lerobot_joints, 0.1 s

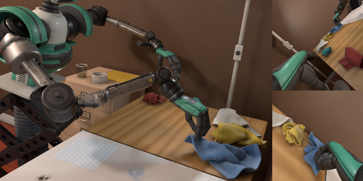R joints 64 25 -47 83 14 -72 50, 706 -153 244, 20 -4 -98, 96 -17 20, 0, tips 14 49 121, 21 55 125, 4 55 124, -13 51 122, -28 52 110. L joints 47 98 -48 107 139 -27 -57, 522 372 295, 28 -20 -94, -77 54 -34, 96, tips 15 13 123, 21 -105 124, 4 -106 125, -13 -107 121, -27 -101 104. Torso joints 166. Base. Camera 694 -1023 670, -22 92 -33, 97 25 7
{"right_j1.pos": 63.8, "right_j2.pos": 25.1, "right_j3.pos": -47.0, "right_j4.pos": 82.9, "right_j5.pos": 14.3, "right_j6.pos": -72.4, "right_j7.pos": 49.8, "right_grip.pos": 0, "right_thumb_x.pos": 14.5, "right_thumb_y.pos": 48.6, "right_thumb_z.pos": 120.6, "right_index_x.pos": 21.3, "right_index_y.pos": 54.8, "right_index_z.pos": 124.6, "right_middle_x.pos": 3.8, "right_middle_y.pos": 54.7, "right_middle_z.pos": 124.5, "right_ring_x.pos": -12.8, "right_ring_y.pos": 50.7, "right_ring_z.pos": 121.8, "right_little_x.pos": -27.6, "right_little_y.pos": 52.3, "right_little_z.pos": 109.6, "left_j1.pos": 46.5, "left_j2.pos": 98.0, "left_j3.pos": -48.5, "left_j4.pos": 107.2, "left_j5.pos": 139.0, "left_j6.pos": -27.2, "left_j7.pos": -57.0, "left_grip.pos": 100, "left_thumb_x.pos": 15.4, "left_thumb_y.pos": 12.6, "left_thumb_z.pos": 122.9, "left_index_x.pos": 20.8, "left_index_y.pos": -105.0, "left_index_z.pos": 124.4, "left_middle_x.pos": 4.3, "left_middle_y.pos": -106.3, "left_middle_z.pos": 125.1, "left_ring_x.pos": -12.7, "left_ring_y.pos": -106.9, "left_ring_z.pos": 121.5, "left_little_x.pos": -27.2, "left_little_y.pos": -101.2, "left_little_z.pos": 103.9, "t1.pos": 166.0, "forward.pos": 0.0, "left.pos": 0.0, "turn_left.pos": 0.0}

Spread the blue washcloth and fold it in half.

{"right_j1.pos": 64.9, "right_j2.pos": 24.8, "right_j3.pos": -46.6, "right_j4.pos": 84.2, "right_j5.pos": 15.3, "right_j6.pos": -74.3, "right_j7.pos": 48.7, "right_grip.pos": 0, "right_thumb_x.pos": 16.9, "right_thumb_y.pos": 58.1, "right_thumb_z.pos": 116.3, "right_index_x.pos": 20.3, "right_index_y.pos": 44.8, "right_index_z.pos": 120.5, "right_middle_x.pos": 4.4, "right_middle_y.pos": 51.3, "right_middle_z.pos": 123.0, "right_ring_x.pos": -12.8, "right_ring_y.pos": 51.0, "right_ring_z.pos": 121.8, "right_little_x.pos": -27.5, "right_little_y.pos": 53.2, "right_little_z.pos": 109.6, "left_j1.pos": 46.5, "left_j2.pos": 98.0, "left_j3.pos": -48.5, "left_j4.pos": 107.2, "left_j5.pos": 139.0, "left_j6.pos": -27.2, "left_j7.pos": -57.0, "left_grip.pos": 100, "left_thumb_x.pos": 15.3, "left_thumb_y.pos": 12.3, "left_thumb_z.pos": 123.4, "left_index_x.pos": 20.7, "left_index_y.pos": -105.8, "left_index_z.pos": 124.4, "left_middle_x.pos": 4.4, "left_middle_y.pos": -105.6, "left_middle_z.pos": 125.2, "left_ring_x.pos": -12.7, "left_ring_y.pos": -107.1, "left_ring_z.pos": 121.4, "left_little_x.pos": -28.1, "left_little_y.pos": -104.0, "left_little_z.pos": 102.4, "t1.pos": 166.0, "forward.pos": 0.1, "left.pos": 0.0, "turn_left.pos": 0.0}
